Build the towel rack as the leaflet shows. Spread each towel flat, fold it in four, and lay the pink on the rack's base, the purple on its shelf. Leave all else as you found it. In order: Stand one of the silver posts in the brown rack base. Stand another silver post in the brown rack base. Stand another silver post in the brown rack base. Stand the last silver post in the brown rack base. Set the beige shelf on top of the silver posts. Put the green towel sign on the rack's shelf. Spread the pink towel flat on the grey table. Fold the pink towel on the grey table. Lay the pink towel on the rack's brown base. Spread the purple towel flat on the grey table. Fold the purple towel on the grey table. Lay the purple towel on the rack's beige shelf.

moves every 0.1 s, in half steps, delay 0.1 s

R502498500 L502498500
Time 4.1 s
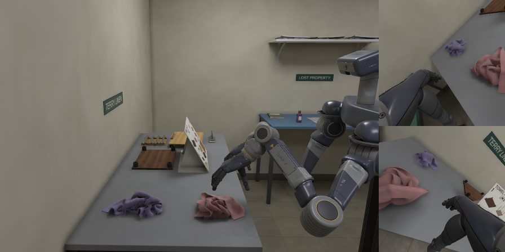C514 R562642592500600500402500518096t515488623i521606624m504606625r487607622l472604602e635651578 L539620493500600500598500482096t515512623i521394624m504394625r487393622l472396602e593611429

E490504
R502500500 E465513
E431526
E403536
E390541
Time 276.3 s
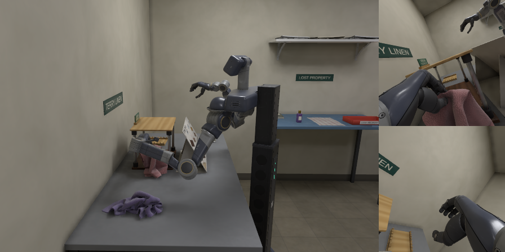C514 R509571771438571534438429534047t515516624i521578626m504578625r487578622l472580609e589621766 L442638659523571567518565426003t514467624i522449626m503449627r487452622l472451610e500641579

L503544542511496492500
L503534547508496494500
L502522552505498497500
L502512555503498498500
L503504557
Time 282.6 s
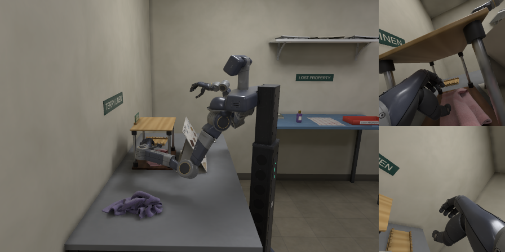C514 R509571771438571534438429534047t515516624i521578626m504578625r487578622l472580609e589621766 L442648683524564573524569432044t515483624i521424626m504424625r487423622l473421609e499645591

L501496428
L500498441
L501498460
L501498480
L500498493
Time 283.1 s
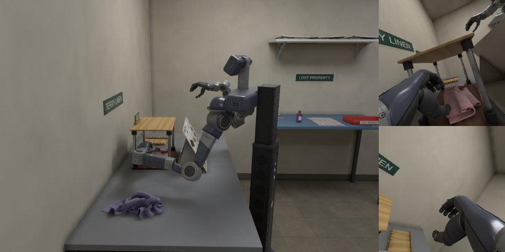C514 R509571771438571534438429534047t515516624i521578626m504578625r487578622l472580609e589621766 L442648666524564573524569432044t515483624i521424626m504424625r487423622l473421609e504645584

hold
hold
hold
Lt508496501i500493500m500498501
Lt533480497i501477498m500485503r500493501l499498500
Lt550459483i503456489m500460500r498472499l496488498
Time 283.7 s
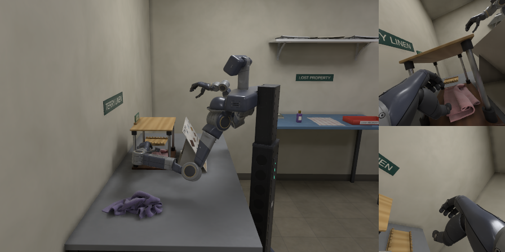C514 R509571771438571534438429534047t515516624i521578626m504578625r487578622l472580609e589621766 L442647665525564573524569431046t528477625i521414626m504419627r487421622l472421609e504645584

Lt543441466i505449479m500443489r497453491l492474492
Lt512436456i504463479m501444475r496450481l491468485
Lt488452466i502482486l492471481
Lt484475482i501493493r499486490
Lt491493496i501494493m500495495r499491491l498493492
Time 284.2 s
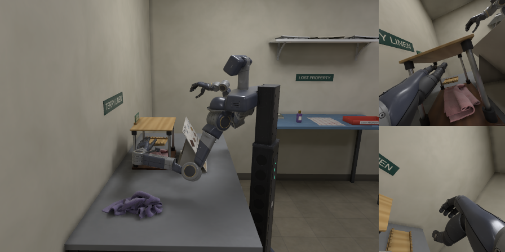C514 R509571771438571534438429534047t515516624i521578626m504578625r487578622l472580609e589621766 L442647665525564573524569431029t563400576i526362602m504350605r483363605l461382591e504645584

Lt496498499r500493493l499496495
L506498501499502496500i500497497
L510498503496502488500l500498497
L517498507494504477500l500499498
L524498510491506467500
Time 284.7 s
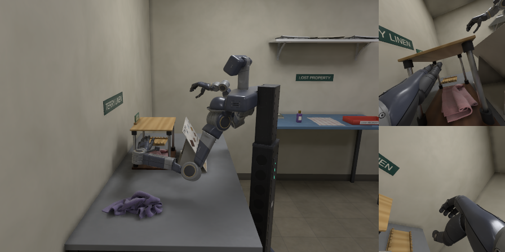C514 R509571771438571534438429534047t515516624i521578626m504578625r487578622l472580609e589621766 L443647666530563571528566430030t556396574i527356596m504347602r483355598l460378587e503645584

L529500514488508459500
L531500517487508458500l500498498e487490495
L528500522488506455500e483488497
L521500529488504455500l499498497
L514502541491502455500
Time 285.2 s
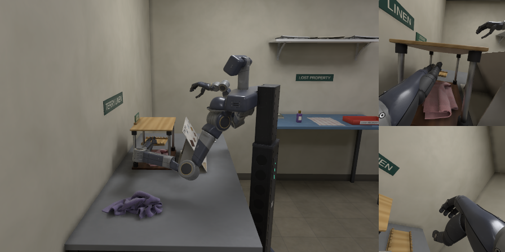C514 R509571771438571534438429534047t515516624i521578626m504578625r487578622l472580609e589621766 L452647672561551561547539421030t556396574i527356597m504347602r483355598l460377586e499642584

L504502551492500454500
L499502557492500454500
L498504560491498455500l500498498
L500504559493496459500
L500506556495496465500l500498497e476490532
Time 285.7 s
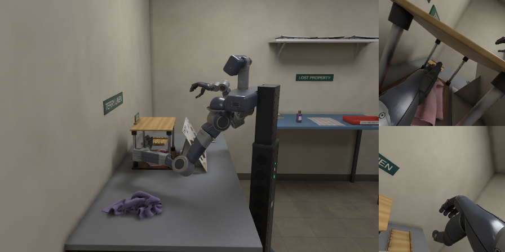C514 R509571771438571534438429534047t515516624i521578626m504578625r487578622l472580609e589621766 L453647687577525558558510419030t556396574i527356597m504347602r483355598l460377586e492640593

L500508552495498472500
L499508547496498481500
L501510546498496487500
L499510544498496487500l499498498
L500510542498496487500
